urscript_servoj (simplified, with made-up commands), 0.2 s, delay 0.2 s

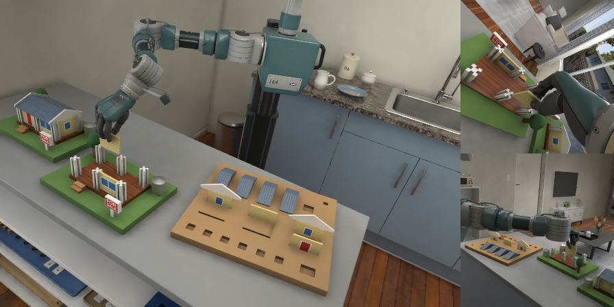R joints 84 91 -88 106 49 -70 50, 464 -540 1013, -10 -25 -96, 85 -52 4, 2, tips 15 38 125, 24 54 126, 6 56 126, -10 41 62, -21 40 56. Torso joints 725. Base. Camera 1323 -265 1538, -85 9 -53, 1 99 15
servoj([1.4586, 1.5943, -1.5321, 1.8491, 0.8490, -1.2247, 0.8735])
rq_move(249)
set_thumb([0.015, 0.038, 0.125])
set_index([0.024, 0.054, 0.126])
set_middle([0.006, 0.056, 0.126])
set_ring([-0.010, 0.041, 0.062])
set_little([-0.021, 0.040, 0.056])
set_torso([0.725])
set_base([0.000, 0.000, 0.0000])

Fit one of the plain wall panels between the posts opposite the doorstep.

servoj([1.4393, 1.5888, -1.5442, 1.8495, 0.8260, -1.2145, 0.9052])
rq_move(254)
set_thumb([0.016, 0.042, 0.124])
set_index([0.023, 0.052, 0.125])
set_middle([0.006, 0.053, 0.124])
